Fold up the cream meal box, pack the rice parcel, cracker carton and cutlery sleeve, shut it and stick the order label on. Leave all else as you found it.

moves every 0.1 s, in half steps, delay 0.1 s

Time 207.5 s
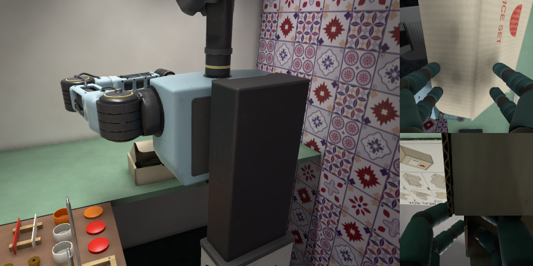C522 R492624521459500591409501459000t518493630i519506630m481506631r481493630e557582519 L474607507499600501460498591065t519541631i519460631m481460631r481541631e419552453

hold
hold
R503500497t500515492i500478487m500476485r500524485
R506500498500502500500t500506497i500491496m500490495r500510495e511510496
Rt500499500i500501500m500501500r500499500e517514494 Le501492502
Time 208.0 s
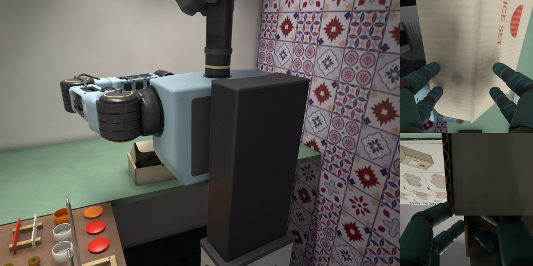C522 R492624521459500591409501459000t518493630i519506631m481507631r481493630e558583518 L474607507499600502459498591065t519541631i519460631m481460631r481541631e419552453

R505498496t500497500i500503500m500503500r500497500
Rt500495500i500504500m500504500r500495500e515512495
R504498492t500484500i500516499m500516499r500484500
R506498485t500474500i500528499m500528499r500474500e516516490
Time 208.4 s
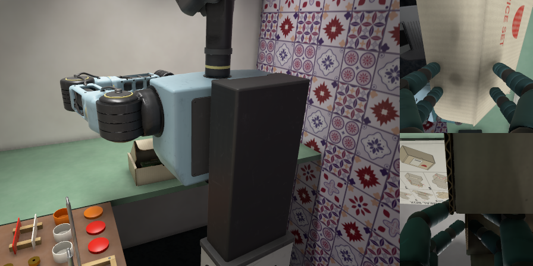C522 R493624521460500591409501460012t518485631i519513631m481513631r481486631e561585518 L474607507499600502459498591065t519541631i519460631m481460631r481541631e419551453

R509498478t500467501i500535500m500535500r500465501e515518489
R515496463t500471500i500531500m500531500r500469500e520526483
R521494451e526536476
R526492440e535546467
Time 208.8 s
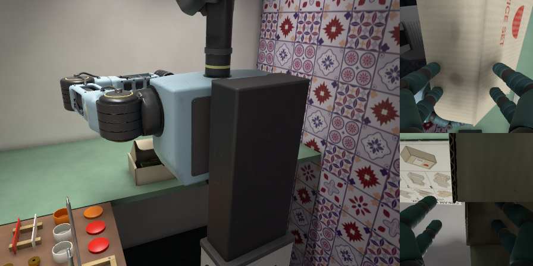C522 R495623515459501591409501459083t518449631i519549631m481549632r481451632e564590515 L474607507499600502459498591065t519541631i519460631m481460631r481541631e419551453

R528492440e542550461
R524494447503500501500e536542463
R524496464500500500500e535528471
R549502494487500494500e576504483
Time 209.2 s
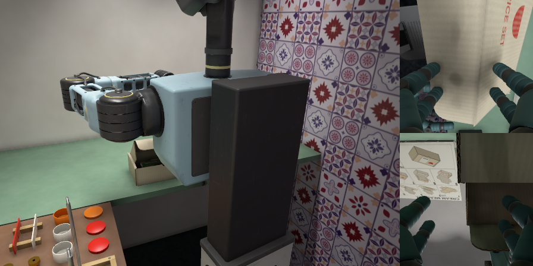C522 R499622506460501591409501460089t518447631i519552631m481553631r481448631e571597508 L474607507499600502459498591065t519541631i519460631m481460631r481541631e419551453

R577508522475500487500e626476487
R591520550463500485500e645446491
R581532565461500484500
R555546581458500482500
